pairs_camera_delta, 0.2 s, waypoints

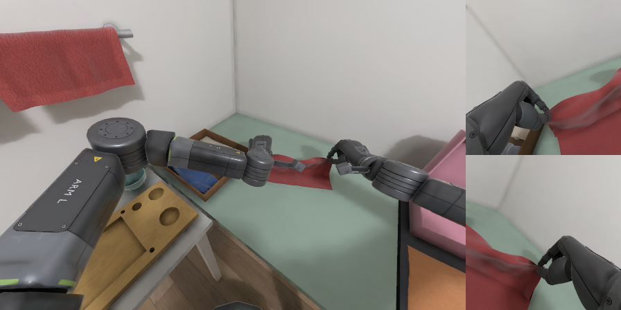R 352 10 558, -4 29 96, 11 -95 29, 0, tips 14 38 124, 17 52 126, 7 45 63, -10 43 56, -22 42 51. L 125 -5 591, 21 31 93, -11 95 -30, 0, tips 15 -36 125, 17 -50 125, 7 -45 62, -10 -43 56, -22 -42 51. Base. Head 12 32. Camera 1261, -4 -75 -66

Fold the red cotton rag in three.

R: position x=+2 y=+4 z=+16 rotation rx=+5.1 ry=+0.3 rz=-0.7 grip=+1 thumb thumb_x=+3 thumb_y=+22 thumb_z=-9 index index_x=+3 index_y=-20 index_z=-9 middle middle_x=+0 middle_y=-1 middle_z=+1 ring ring_x=+0 ring_y=+0 ring_z=+0 little little_x=+1 little_y=-1 little_z=+1 | L: position x=+2 y=+4 z=+18 rotation rx=+6.5 ry=-1.0 rz=-0.5 grip=+1 thumb thumb_x=+2 thumb_y=-24 thumb_z=-9 index index_x=+5 index_y=+22 index_z=-11 middle middle_x=+0 middle_y=+0 middle_z=+1 ring ring_x=+0 ring_y=+0 ring_z=+0 little little_x=+0 little_y=+0 little_z=+0 | base forward=+0 left=+0 turn_left=+0.0 | head pan=-0.2 tilt=-0.2
